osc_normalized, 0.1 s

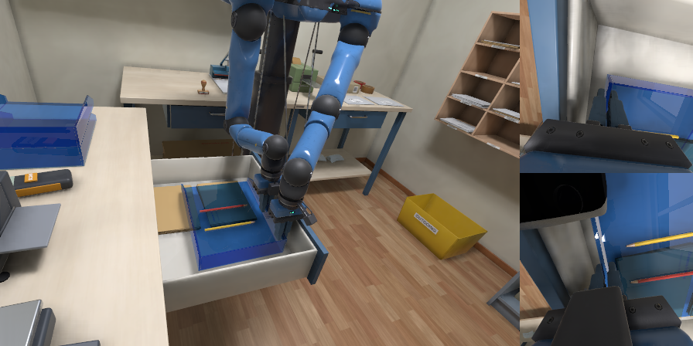R 400 -193 58, 5 1 -100, 0 -100 -1, 10. L 529 -192 58, 1 1 -100, 0 -100 -1, 10. Camera 1024 -554 629, -76 39 -52, 36 92 16

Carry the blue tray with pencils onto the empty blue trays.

[0.001, 0.001, 0.056, 0.000, 0.000, 0.000, 1.00, -0.005, 0.001, 0.057, 0.000, 0.000, 0.000, 0.99]
